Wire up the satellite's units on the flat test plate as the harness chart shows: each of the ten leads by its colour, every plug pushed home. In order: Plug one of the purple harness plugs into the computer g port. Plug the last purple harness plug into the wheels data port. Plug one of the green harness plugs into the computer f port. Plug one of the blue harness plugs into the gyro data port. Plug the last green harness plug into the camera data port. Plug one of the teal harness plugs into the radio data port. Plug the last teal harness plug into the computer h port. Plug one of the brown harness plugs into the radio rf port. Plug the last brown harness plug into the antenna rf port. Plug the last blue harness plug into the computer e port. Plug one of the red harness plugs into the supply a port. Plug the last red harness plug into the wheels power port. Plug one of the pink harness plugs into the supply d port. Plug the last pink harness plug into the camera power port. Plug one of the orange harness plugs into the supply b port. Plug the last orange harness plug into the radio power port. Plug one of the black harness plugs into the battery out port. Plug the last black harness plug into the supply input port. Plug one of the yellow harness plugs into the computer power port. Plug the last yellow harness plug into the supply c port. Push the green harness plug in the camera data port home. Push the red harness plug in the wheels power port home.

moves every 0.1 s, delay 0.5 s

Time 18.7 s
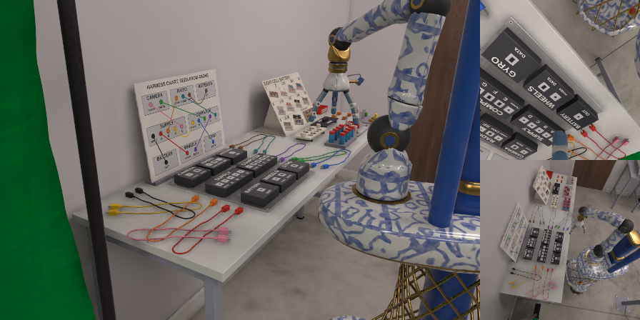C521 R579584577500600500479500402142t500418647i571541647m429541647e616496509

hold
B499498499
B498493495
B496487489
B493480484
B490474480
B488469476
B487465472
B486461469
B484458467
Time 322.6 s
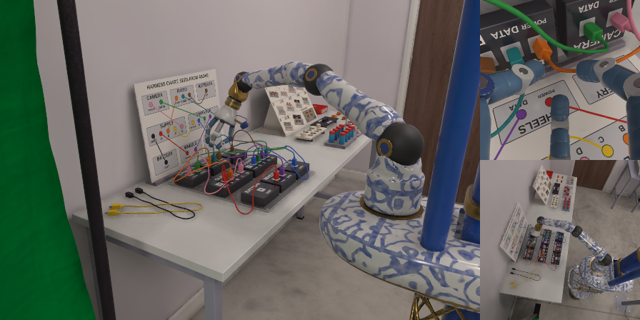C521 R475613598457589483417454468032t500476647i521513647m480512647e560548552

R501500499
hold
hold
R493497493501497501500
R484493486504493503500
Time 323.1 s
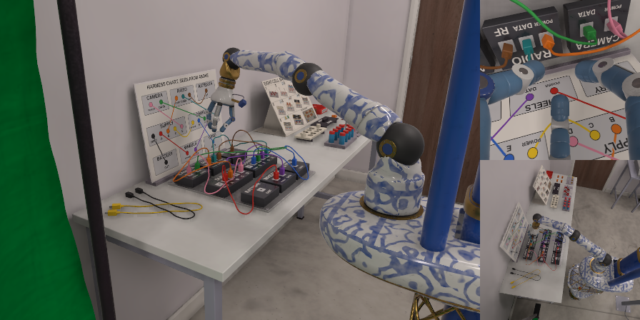C521 R478599597476597491410474465031t500476647i520512647m480512647e551548546

R477494478507488504500
R473497474510484505500
R471499472512481506500
R471499471514479506500
R472499473515479506500
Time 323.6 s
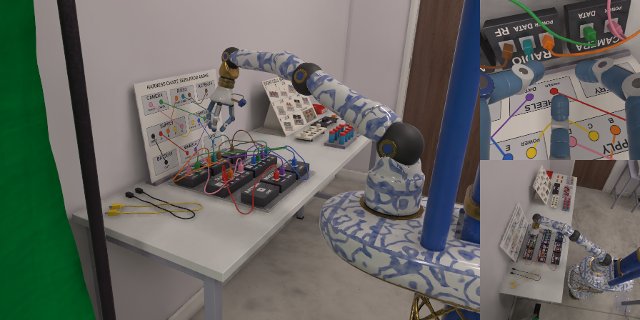C521 R477599595476597491410474463031t500476647i520512647m480512647e551547545

R473499474515479506500
R475499475516479505500
R476500476517479504500
R476500477517479503500
R477500478517480503500
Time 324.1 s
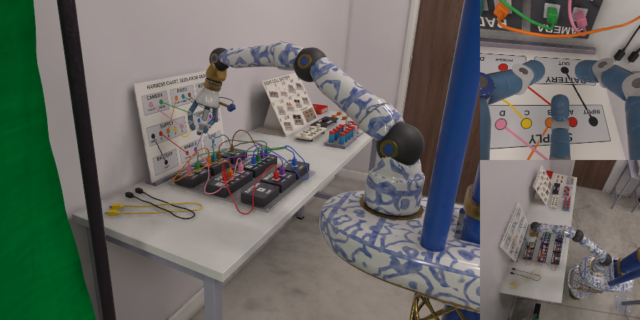C521 R463597582468595501429477433031t500476647i520512647m480512647e551535537

R477501478518480502500
R478502478518481502500
R478505478519481501500
R478507478519481501500
R478509478519482500500
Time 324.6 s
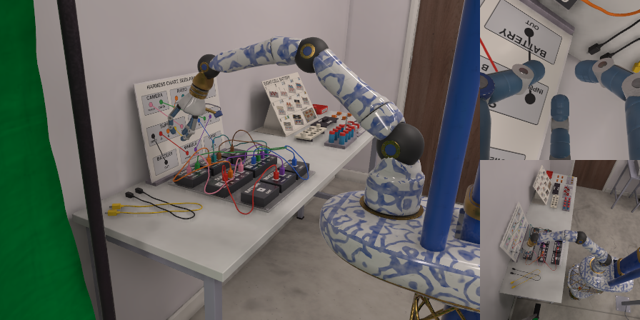C521 R449597569457589514463497407031t500476647i520512647m480512647e549528529

R479511479520483499500
R479514480521483499500
R479517481521484499500
R481523481521484498500
R482528482522485497500
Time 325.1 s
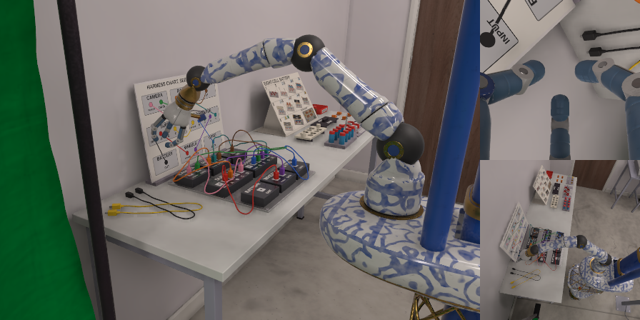C521 R437599558449582525495526404031t500476647i520512647m480512647e545527521

R484533485522486497500
R487538488521487497500
R492539492519489498500
R495536495516491498500
R495527497511494499500
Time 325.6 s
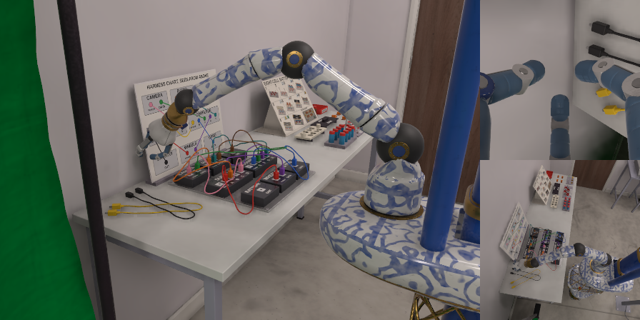C521 R425608546439571536528562427031t500476647i520512647m480512647e536531509

R494520500507497500500
R496510501
R498503501
hold
R500500501
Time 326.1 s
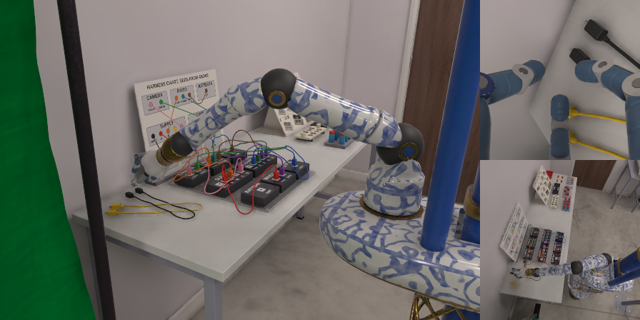C521 R419628541434560544546580461031t500476647i520512647m480512647e523547483

R499501502
R493506506
R487511511
R485513513500500500500
R488513511
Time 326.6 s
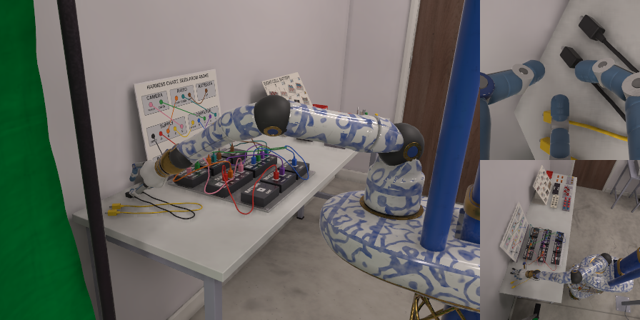C521 R417633541432557546547582467031t500476647i520512647m480512647e520558474

R492512507
R495510503
R498506501
hold
hold
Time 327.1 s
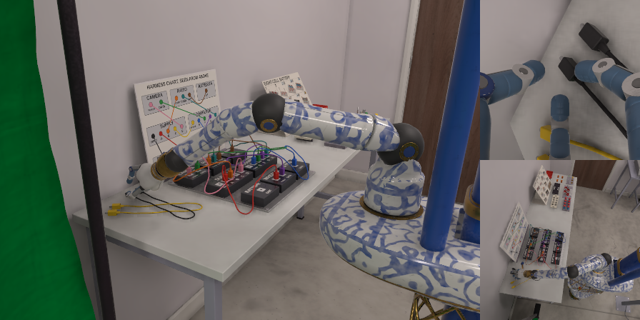C521 R414637544433557547547582467031t500476647i520512647m480512647e518559487

hold
R499501500t500505500i495499500m504498500
R499502500
R499503501t500505500i495498500m504498500
R499503500t500505500i495498500m504498500
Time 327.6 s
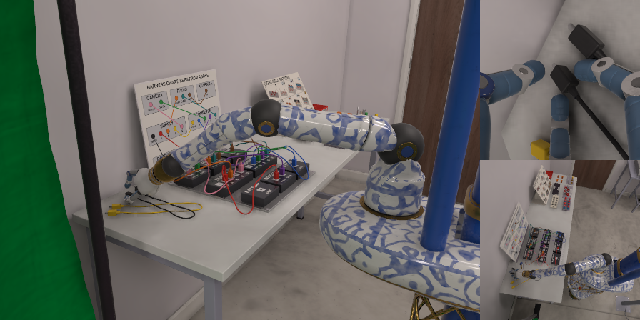C521 R411642546433557547547582468031t500476647i521511647m480512647e518564492

Rt500505500i495499500m504498500
R499502500t500505500i494499500m504498500
Rt500505500i494499500m504498500
R500502500t500503499i495500498m504499499
Rt500506497i490497495m509496496
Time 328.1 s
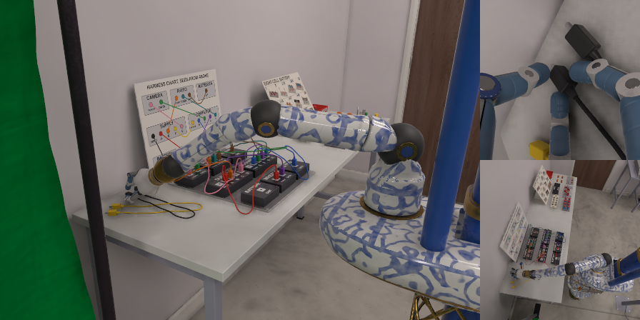C521 R411642547433557547547582468021t500482647i517508647m484509646e518564492

R500501500t500509496i486495493m514494493
R500498501
R500495500
R500491500
R500487500t500505497
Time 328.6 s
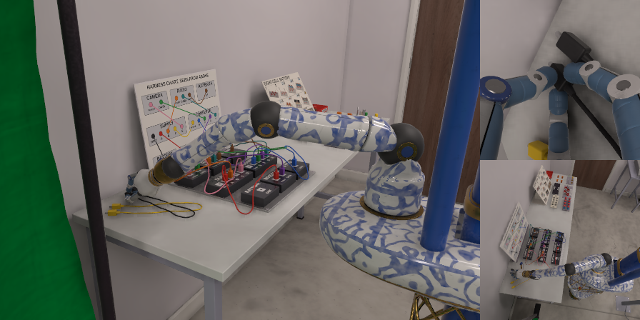C521 R411643546432557546547582468011t500489646i513504647m486506647e518565492

R500485501
R500486500
R500490500
hold
hold
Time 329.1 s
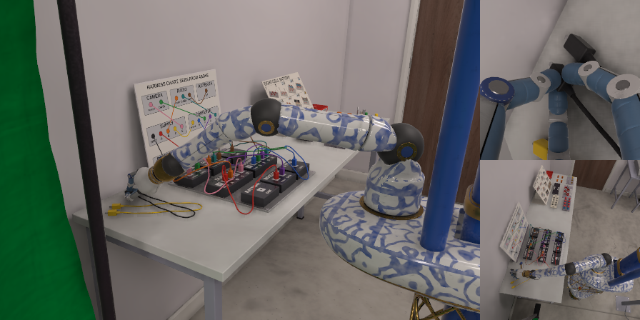C521 R411641546432557546547582468008t500492645i513504646m487505647e518563492

hold
R500499500t500509495i481493489m519491489
Rt500513493i477490486m523489486
R500498500i477490485m523489485
Rt500512493
Ri477491485m523489485
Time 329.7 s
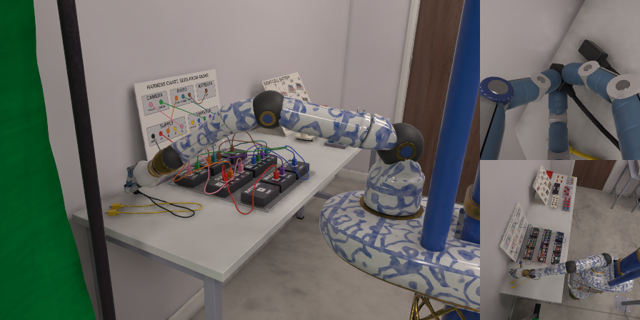C521 R410636546432557546547582468007t500492645i513504646m487505647e519559494

R500499500
hold
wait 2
R502486501498501500500
R504472501495502500500
R509462501490504501500
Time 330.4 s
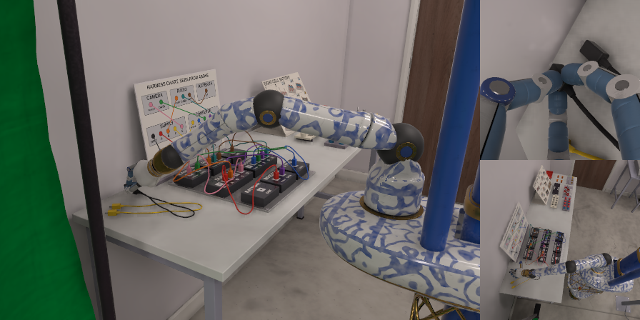C521 R410635546432557546547582468006t500494644i512503646m487505646e519558494

R515457501486505501500
R526455500482507500500
R537458499478508500500
R544466499476509500500
R548474499475510499500
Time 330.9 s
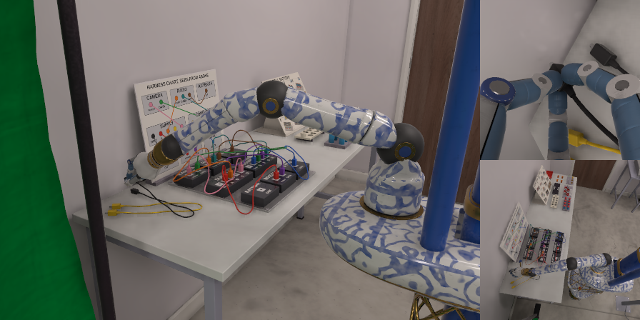C521 R411629547433559545546581464006t500494644i512503646m487505646e521553497

R549481498475511498500
R549486498475511497500
R548491498475512496500
R547494499475512496500
R547497499476513495500
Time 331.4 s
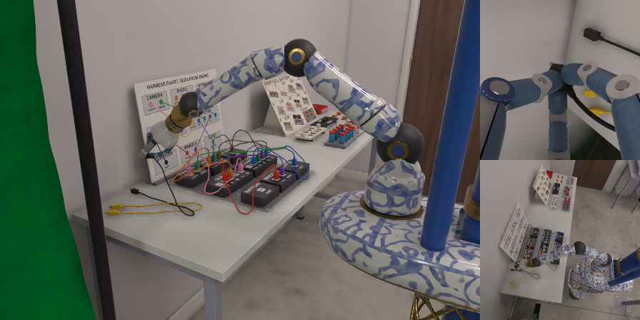C521 R429607546438572531536561430006t500494644i512503646m487505646e538529512

R547498500476513494500i476491485m524490485
R547499499476513493500
R548501500477514492500
R548501500478514491500
R549502499477514491500
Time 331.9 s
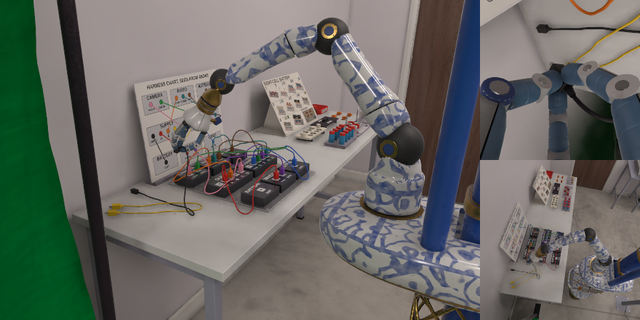C521 R455601545446584509519523404006t500494644i512503646m487505646e561516524

R552504499478514490500
R554507499479514489500
R555511499479513488500
R554516500481512488500
R548523500484511489500
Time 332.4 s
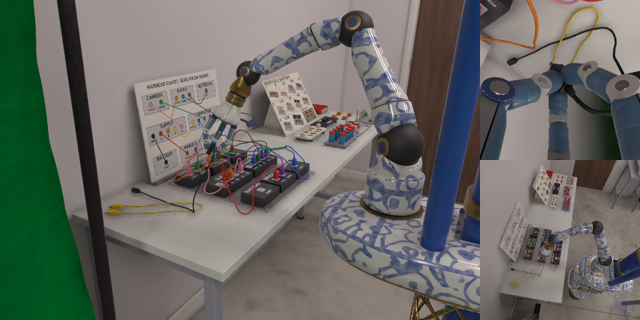C521 R481600544457589487493482402006t500494644i512503646m487505646e578512530

R540529499486509491500
R526534500490507493500
R512534500494504495500
R504530499497502497500
R501524500
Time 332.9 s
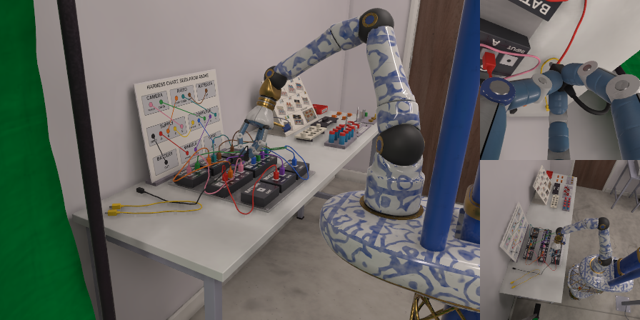C521 R507605543467588466466456417006t500494644i512503646m487505646e592510533

R501515501
R500508501
R500503503i477490486m523489486
R500501506
hold
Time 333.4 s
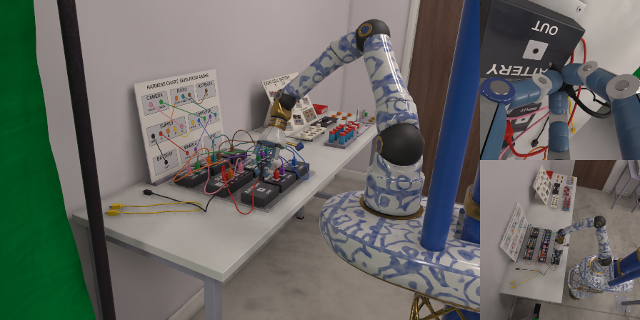C521 R519623542472585456452447430006t500494644i512503646m487505646e594517542

hold
hold
hold
R501500501499500499500
R501501501498500498500
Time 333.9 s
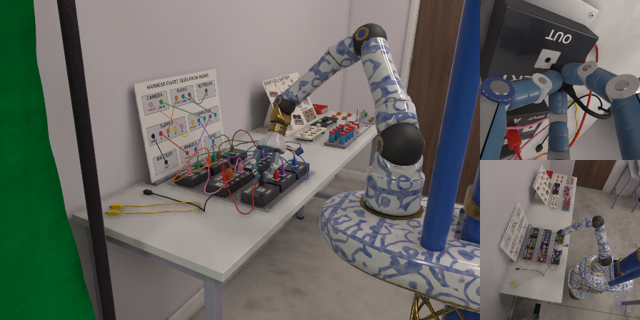C521 R519626543472585456452448430006t500494644i512503646m487505646e593520545

R500502501
R499502500499500499500
R500502499
R500502499
R500503500
hold
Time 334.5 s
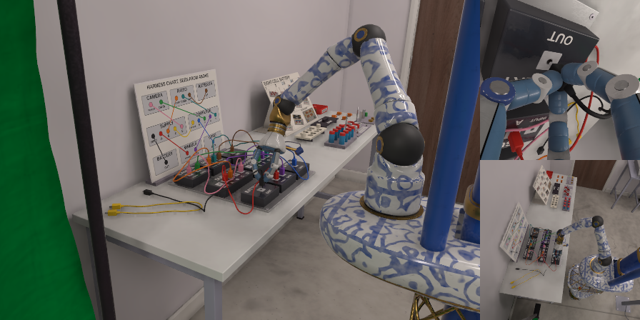C521 R519627544473585455451447430006t500494644i512503646m487505647e592520545

R500501500
hold
hold
R500503500t500514491i474489483m526488483
R500505500i474489482m526487482
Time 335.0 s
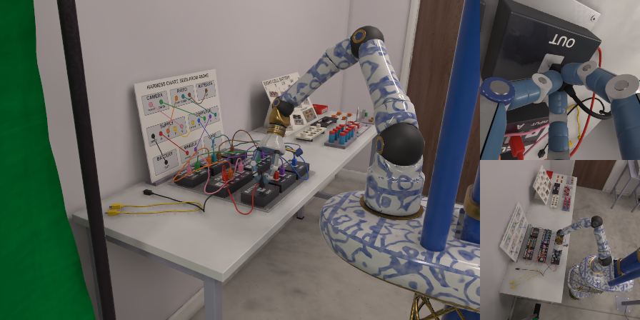C521 R519628544474585454451447431006t500494644i512503646m487505647e592522546

R500506500t500514491i473489482
R500506500t500514491i472488481m527486481
R500507500t500515490i471488479m528485480
R500508500t500515490i471487479m528485479
hold
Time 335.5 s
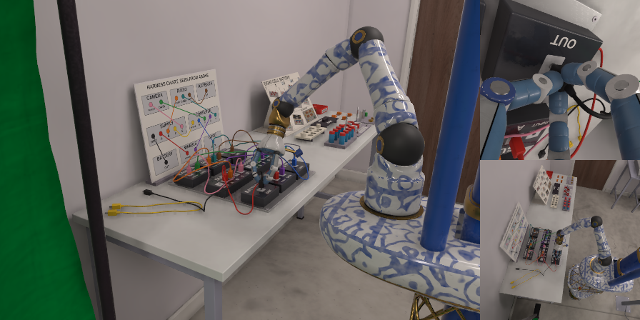C521 R519628544474585454451447431005t500494644i512503646m487505647e592522546

Rt500515490i470487478m529485479
Rt500516490m529484478
Ri469486477
Rt500515490i470486478
R500502500t500507494i478491485m522488485
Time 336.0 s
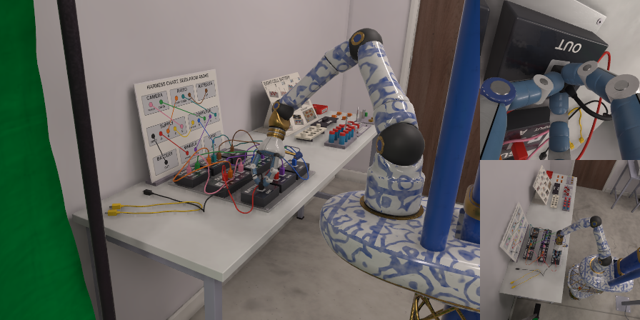C521 R519631544473585454451447431004t500496643i512503646m488506646e591523548

R500501500t500493501i494501496m505498496
Rt500482503i507508500m493505500
R501500500t500481504i509509501m492506501
Rt500484503i509510501m492506501
R500499500t500490502i505504501
R500498501t500493501i501501500m498501500
R500497501
R500495500t500498500i498499499m502499499
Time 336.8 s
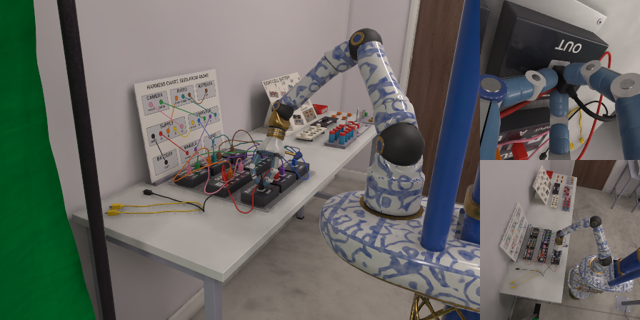C521 R519631544474585454451447431017t500484645i515506646m485508646e591523548

R500492500t500509497i491494496m510494496
R500487500t500518493i482489490m519489490
R500484500501500500500t500524489i474485484m526485484
R499480499505500497500t500516493i482490489m518490489
R499476499509500494500t500503500i494498499m507498498
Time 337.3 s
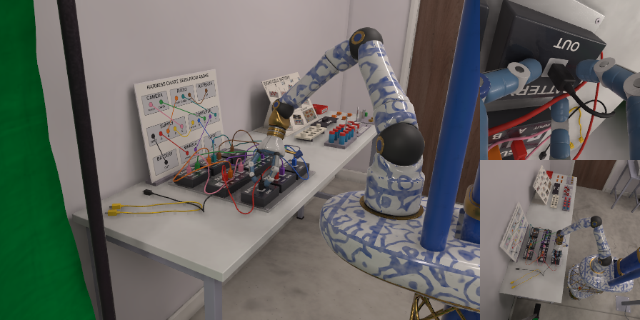C521 R519629544474585454451447431035t500472647i521512647m479512647e591523547

R499471498513500492500t500498503i498501501m502501501
R499467498516499491500t500497503i501502502m500503502
R498464497517499490500t500498503i501503503m499503503
R498464497517500490500t500499502i502503503
R498468498516500491500i502503503m499504502
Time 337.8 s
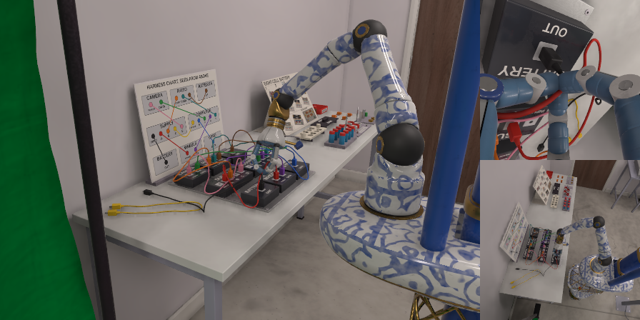C521 R519621544476588459449453428000t500491640i507502639m493502639e592517542

R498474498512500492500t500503499i502502502m500503501
R499486499507500495500t500496501i507504503m494505503
R500496500t500490501i511506502m490506502
Rt500491501
hold
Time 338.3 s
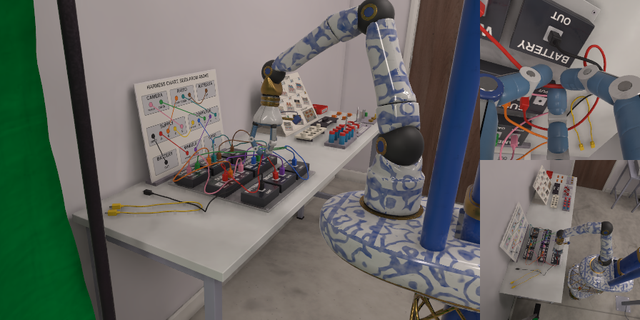C521 R520606544490598484444481419009t500484646i509504643m490503644e587503520

hold
R488496501501497502500
R475493502502493503500
R463495502504488505500
R455499502506484507500
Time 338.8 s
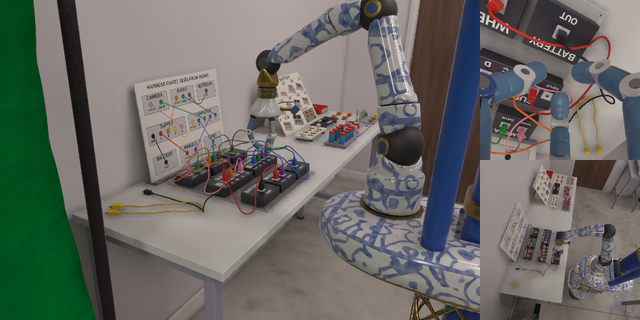C521 R519599544497600495443495418028t500477646i519511646m481511646e586501513

R451500502507480509500
R451500501509478510500
R453500501510477510500
R455500501511477509500
R457500502513477509500
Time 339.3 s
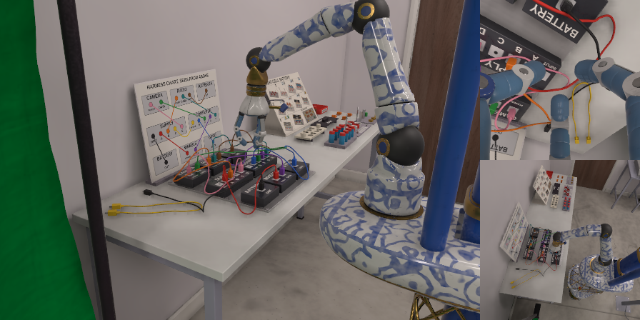C521 R507597545492600499455495411030t500477647i521511646m480511646e582503516

R458500502514478509500
R460501502514478508500
R460503502515478508500
R460506502516479507500
R461508501516479506500
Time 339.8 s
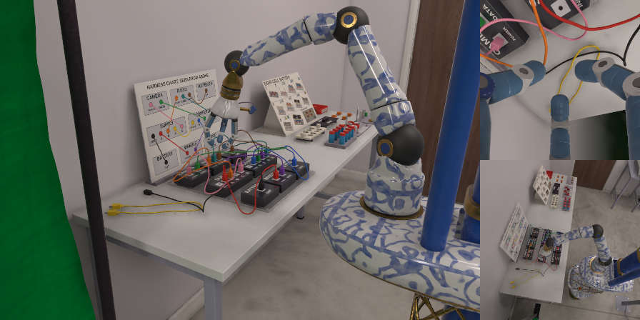C521 R481597546475597509495508400031t500477647i521511646m480511646e572509523

R460512501517479506500
R461517502518480506500
R463523502519481506500
R465529502520482505500
R471537501519483504500
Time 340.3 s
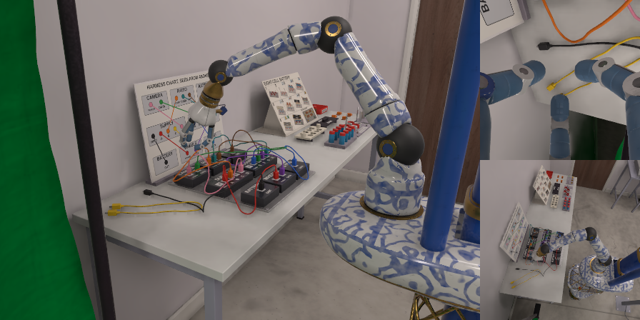C521 R459599547458589519532535412031t500477647i521511646m480511646e562515525

R477542501518485504500
R485540500516488503500e469516469
R492536499512491502500e478517482
R495529501507494501500
R495522502504497501500
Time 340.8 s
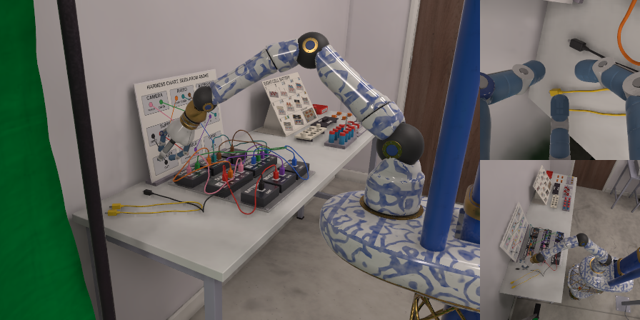C521 R438611548442576529554562444031t500477647i521511646m480511646e548525523

R497511502
hold
R501500500
hold
hold
